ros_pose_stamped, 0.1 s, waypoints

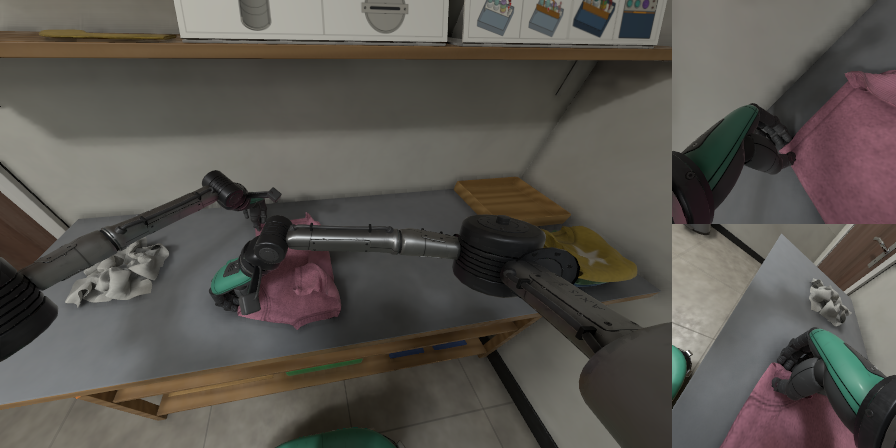R 415 144 817, -1 -2 -100, 16 99 -2, 20, tips 14 26 125, 21 63 125, 4 60 126, -12 60 122, -27 62 109. L 682 129 816, 1 1 -100, -99 15 -1, 17, tips 15 -29 125, 21 -60 126, 4 -62 125, -12 -62 121, -28 -62 109. Base. Head -9 34. Camera 149 -14 1282, 73 -12 -68, -15 -99 2
right_pose: {position: {x: 0.4153, y: 0.1439, z: 0.8166}, orientation: {x: -0.080, y: -0.997, z: 0.008, w: 0.002}}
right_gripper: {position: 0.0203}
right_thumb: {thumb_x: 0.0143, thumb_y: 0.0259, thumb_z: 0.1250}
right_index: {index_x: 0.0206, index_y: 0.0626, index_z: 0.1252}
right_middle: {middle_x: 0.0039, middle_y: 0.0599, middle_z: 0.1255}
right_ring: {ring_x: -0.0122, ring_y: 0.0600, ring_z: 0.1218}
right_little: {little_x: -0.0275, little_y: 0.0620, little_z: 0.1093}
left_pose: {position: {x: 0.6822, y: 0.1289, z: 0.8161}, orientation: {x: -0.651, y: 0.759, z: 0.001, w: 0.007}}
left_gripper: {position: 0.0173}
left_thumb: {thumb_x: 0.0146, thumb_y: -0.0287, thumb_z: 0.1250}
left_index: {index_x: 0.0208, index_y: -0.0600, index_z: 0.1256}
left_middle: {middle_x: 0.0039, middle_y: -0.0620, middle_z: 0.1252}
left_ring: {ring_x: -0.0125, ring_y: -0.0623, ring_z: 0.1212}
left_little: {little_x: -0.0279, little_y: -0.0619, little_z: 0.1091}
base: {forward: 0.0000, left: 0.0000, turn_left: 0.000}
head: {pan: -0.151, tilt: 0.600}

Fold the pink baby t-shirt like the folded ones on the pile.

right_pose: {position: {x: 0.4160, y: 0.1449, z: 0.8129}, orientation: {x: -0.079, y: -0.997, z: 0.007, w: 0.003}}
right_gripper: {position: 0.0034}
right_thumb: {thumb_x: 0.0155, thumb_y: 0.0324, thumb_z: 0.1248}
right_index: {index_x: 0.0206, index_y: 0.0599, index_z: 0.1252}
right_middle: {middle_x: 0.0039, middle_y: 0.0564, middle_z: 0.1254}
right_ring: {ring_x: -0.0122, ring_y: 0.0567, ring_z: 0.1218}
right_little: {little_x: -0.0274, little_y: 0.0587, little_z: 0.1093}
left_pose: {position: {x: 0.6833, y: 0.1294, z: 0.8114}, orientation: {x: -0.651, y: 0.759, z: 0.007, w: 0.002}}
left_gripper: {position: 0.0101}
left_thumb: {thumb_x: 0.0146, thumb_y: -0.0336, thumb_z: 0.1248}
left_index: {index_x: 0.0208, index_y: -0.0556, index_z: 0.1255}
left_middle: {middle_x: 0.0039, middle_y: -0.0592, middle_z: 0.1259}
left_ring: {ring_x: -0.0125, ring_y: -0.0596, ring_z: 0.1212}
left_little: {little_x: -0.0279, little_y: -0.0586, little_z: 0.1091}
base: {forward: -0.0001, left: 0.0000, turn_left: 0.000}
head: {pan: -0.154, tilt: 0.600}
